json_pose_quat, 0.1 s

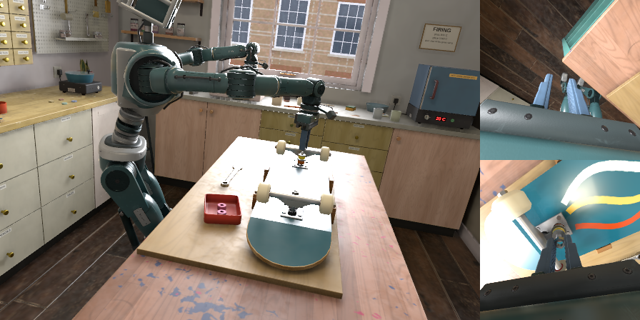R 578 -300 144, -1 0 -100, -65 -76 1, 16. L 519 329 232, -1 0 -100, 5 -100 0, 26. Base. Camera 48 -1445 492, 24 91 -32, 97 -22 10
{"right": {"position": [0.578, -0.300, 0.144], "rotation": [0.001, 0.937, -0.349, -0.006], "gripper": 0.016}, "left": {"position": [0.519, 0.329, 0.232], "rotation": [0.001, -1.000, -0.024, 0.003], "gripper": 0.026}, "base": [0.000, 0.000, 0.000]}

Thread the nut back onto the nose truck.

{"right": {"position": [0.580, -0.297, 0.143], "rotation": [-0.001, 0.941, -0.339, -0.002], "gripper": 0.000}, "left": {"position": [0.519, 0.329, 0.233]}}
